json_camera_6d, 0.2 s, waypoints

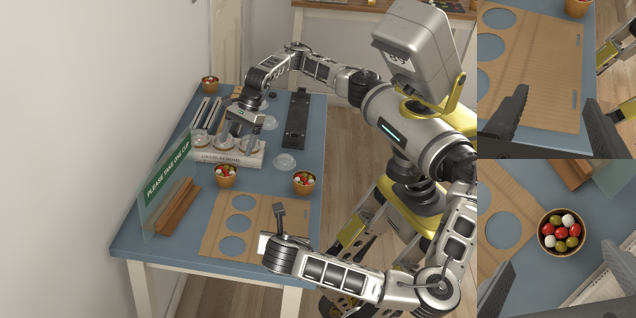R -9 -42 1349, -30 90 31, -73 -43 54, 92. L 113 194 1075, 15 3 99, 98 13 -15, 58. Base. Camera 909, 2 -80 -60
{"right": {"position": [-0.009, -0.042, 1.349], "rotation": [-0.620, 0.068, -0.782, -0.727, -0.426, 0.539], "gripper": 0.092}, "left": {"position": [0.113, 0.194, 1.075], "rotation": [0.138, -0.990, 0.008, 0.979, 0.135, -0.154], "gripper": 0.058}, "base": [0.000, 0.000, 0.000]}

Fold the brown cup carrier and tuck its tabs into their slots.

{"right": {"position": [-0.008, -0.043, 1.349], "rotation": [-0.619, 0.066, -0.782, -0.726, -0.426, 0.539], "gripper": 0.092}, "left": {"position": [0.114, 0.193, 1.075], "rotation": [0.139, -0.990, 0.009, 0.979, 0.136, -0.154], "gripper": 0.058}, "base": [0.025, 0.001, 0.029]}
